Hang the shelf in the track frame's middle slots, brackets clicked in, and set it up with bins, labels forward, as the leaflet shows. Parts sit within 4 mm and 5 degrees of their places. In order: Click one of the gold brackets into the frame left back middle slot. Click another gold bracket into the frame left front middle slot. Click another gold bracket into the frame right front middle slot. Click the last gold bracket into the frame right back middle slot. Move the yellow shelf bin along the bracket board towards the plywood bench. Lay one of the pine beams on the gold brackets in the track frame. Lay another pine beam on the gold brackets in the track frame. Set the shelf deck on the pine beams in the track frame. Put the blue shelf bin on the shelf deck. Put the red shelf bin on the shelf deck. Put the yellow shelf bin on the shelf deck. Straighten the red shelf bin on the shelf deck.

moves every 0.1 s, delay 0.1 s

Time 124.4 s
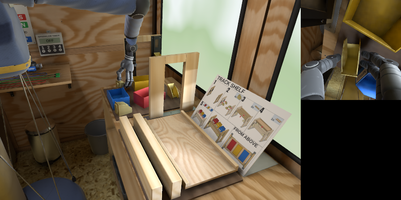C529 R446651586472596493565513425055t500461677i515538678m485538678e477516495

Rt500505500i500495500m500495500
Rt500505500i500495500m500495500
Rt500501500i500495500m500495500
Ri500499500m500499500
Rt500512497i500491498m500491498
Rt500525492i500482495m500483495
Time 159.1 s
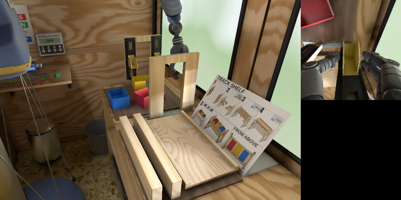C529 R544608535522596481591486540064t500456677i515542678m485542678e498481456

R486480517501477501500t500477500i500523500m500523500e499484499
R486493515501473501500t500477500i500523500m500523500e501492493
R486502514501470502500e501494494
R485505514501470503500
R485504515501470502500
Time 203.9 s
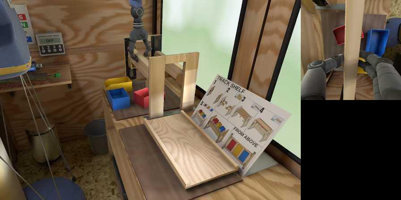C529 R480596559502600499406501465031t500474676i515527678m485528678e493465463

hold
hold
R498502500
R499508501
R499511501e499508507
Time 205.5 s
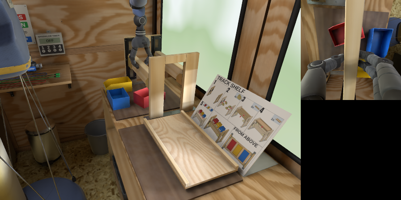C529 R481606559500600498406500465031t500474676i515527678m485527678e494473465

Rt500453503i500541504m500537503
Rt500417487i500580489m500580489
Rt500424484m500572487
Rt500453481i500546484
Rt500478487i500524487m500524487
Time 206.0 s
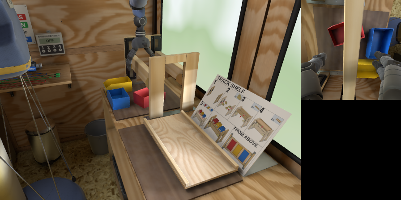C529 R480607560500600498406500465152t500397668i515600672m485599672e494473465

Ri500515490m500516490
hold
Rt500497497m500505496
Rt500497497
Rt500499498
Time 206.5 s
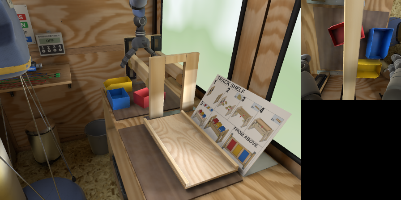C529 R480607559500600498406500465152t500382658i515618660m485618660e494473465

R499491500t500512510i500491506m500491505
R499477500t500515512i500487509m500487509
R502465493m500487508e500478489
R508460480t500513509i500491506m500490507
R514462468t500512508i500488508m500487509
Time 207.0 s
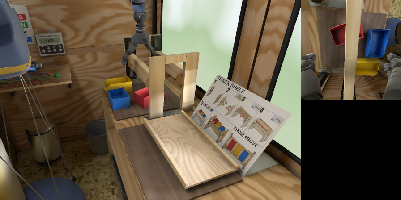C529 R482597557501600499406500465152t500395668i515607668m485606668e494464458

R518468460t500511507i500486509m500489508
R521473456t500511504i500487507m500488507e507482455
R522474455t500510502i500486504m500486504e505482454
R520474456i500487502m500486502e503484455
R520474455t500501500i500493501m500493501e502486453
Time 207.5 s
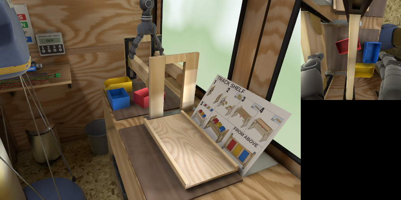C529 R492581534500600499406500465152t500412677i515588678m485588678e498453432

R520473455i500495500m500495500e500487453
R521474455t500502500e498488453
R520477453499500501500t500504500e497491454
R518480451t500505500e496494452
R516491450t500501500i500498500m500499500e496500453
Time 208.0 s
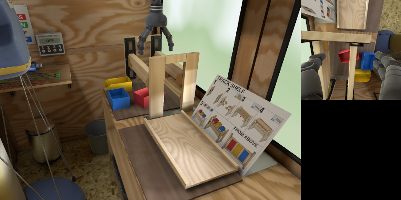C529 R504568508499600499407499464142t500416677i515580678m485580678e496446404

R514505450t500506502i500494501m500494501e497507456
R514518454499500501500t500501500i500499500m500499500
R514530459i500502500m500501500
R514538462t500499499
R514538464
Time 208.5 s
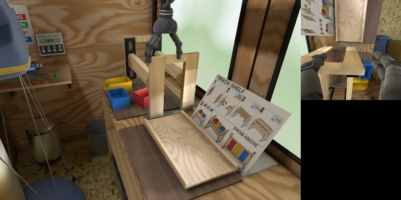C529 R512577483498600499407498464138t500419677i515579678m485578679e495455383

R514538464e500523477
R514538463e499522478
R514538464e498525474
R514538464e498537471
R514539463500499500500e497537471
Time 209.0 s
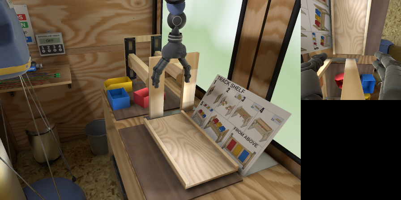C529 R520599463498600499407497464139t500419677i515580678m485579679e494469369

R515539462
R514538463
R514538464
R513535467e495526482
R511532469e494528482
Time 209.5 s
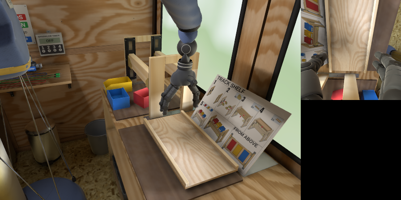C529 R529621443497600499407497463139t500419677i515580678m485579679e491483358

R509526474e495525487
R506517482
R502507492e497516494
R500502497e497513496
R499499500500501500500e500506499
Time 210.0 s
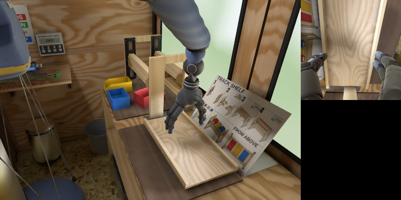C529 R533631433497600499407497463139t500419677i515580678m485579679e489491352

hold
hold
hold
hold
R498498500
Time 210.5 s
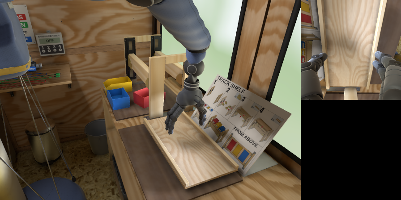C529 R533632433497600499407497464139t500419677i515580678m485579679e489492352

R498498500
hold
hold
R499497501
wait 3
R497510502
R496521505
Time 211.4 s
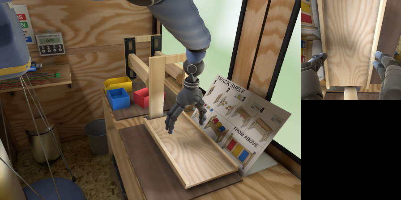C529 R533632434497600499407497464139t500418677i515580678m485579679e490492353

R496525505
R497525503
R498524501
R498523501
R498518500
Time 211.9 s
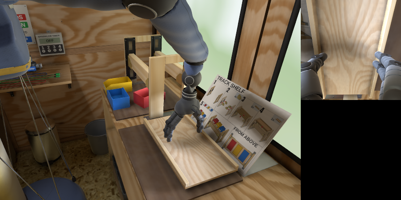C529 R532646435497600499407496464139t500418677i515580678m485579679e492500358

R499512500e502505506
R498505500e502502505
hold
R498500500500499500500
hold
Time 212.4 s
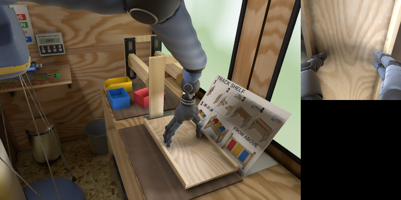C529 R532651435498600499407497464139t500418677i515580678m485579679e492501359

hold
Rt500497500i500504500m500505500
R499502500t500488499i500512499m500513499
R499504500t500480494i500520494m500520494
R498503500t500474486i500524487m500524487
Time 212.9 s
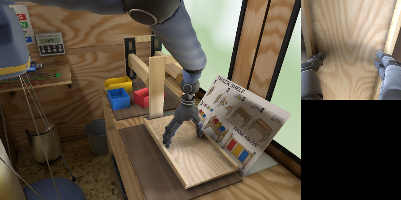C529 R532652435498600500407498463152t500407675i515591677m485591677e492501359

R498502500t500472477i500526484m500524485
R498503500t500468473i500532480m500531480
Rt500465473i500536477m500536477
R498503500t500463473i500540472m500540472
R498504500t500461473i500544468m500544468
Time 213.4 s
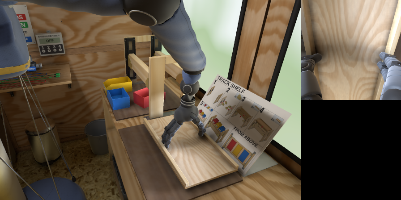C529 R533652435499600500407499463152t500407668i515593674m485593675e492501359

Rt500458471i500547464m500547464
Rt500455469i500550459m500549459
R495505499t500452467i500548457m500551452
Rt500449464i500550454m500552450
Rt500447461i500549455m500551451
Rt500445459i500548456m500550452
Rt500444458i500546458m500548454
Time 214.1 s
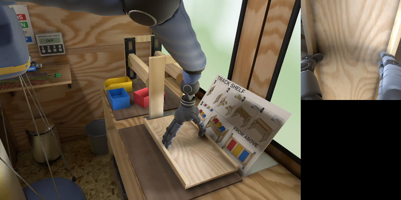C529 R533652436499600500407499463152t500410670i515595677m485595677e492501359

R495504498t500444457i500545459m500547455
Rt500443456i500545460m500547457
R496505499t500444455i500544460m500546457
R496505499t500444455i500543461m500545458
Ri500542462m500544459
Rt500445455i500541463m500543460
R497504499t500446456i500540464m500542461
Ri500539465m500541462
Ri500538466m500540463
Rt500447456i500536467m500538464
Rt500447456i500535468m500538464
Rt500447456i500536467m500539464
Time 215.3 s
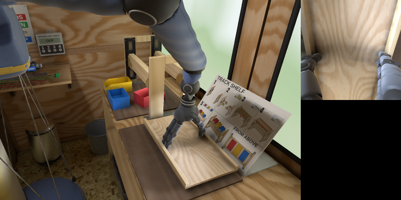C529 R532652435498600499407498463152t500406670i515591680m485591679e492501359

Ri500537467m500539464
Ri500537466m500539463
Ri500537466m500539463
Rt500448455i500537466m500539463
Ri500537466m500539463
Ri500537466m500539463
Rt500447455i500537466m500539463
Rt500447456i500537466m500539463
Ri500537466m500539463
Ri500538466m500539463
Rt500448456i500538466m500540463
Rt500448456i500538466m500540463
Rt500448456i500538466m500540463
Rt500448456i500538466m500540463
Rt500448456i500538466m500540463
Rt500448456i500538466m500540463
Rt500448456i500538466m500540463
Rt500448456i500538466m500540463
Rt500448456i500538466m500540463
R499497500t500448456i500538466m500540463
R499488500t500448456i500538466m500540463
R499476501t500448456i500538466m500540463
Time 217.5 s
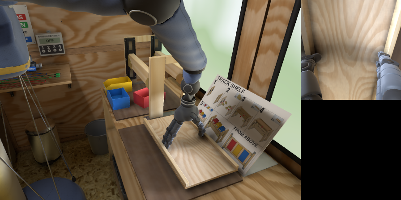C529 R532651435497600499407497463152t500405669i515590680m485590680e492501359

R499459502i500538466m500540463
R499448501i500539466m500541463
R500443502i500539466m500541463e495476490
R502444503t500449456i500539466m500541463e497475494
R504445503i500539466m500541463
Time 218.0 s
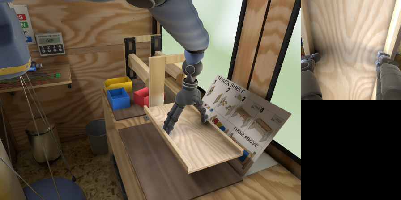C529 R533627435498600499407498463152t500404669i515589680m485590680e489490352

R505445504i500539466m500541463
R506446505i500539466m500541463
R507445506i500539465m500541462e499480501
R508445506i500539465m500541462e500479504
R509445507t500449456i500539465m500541462e501481506
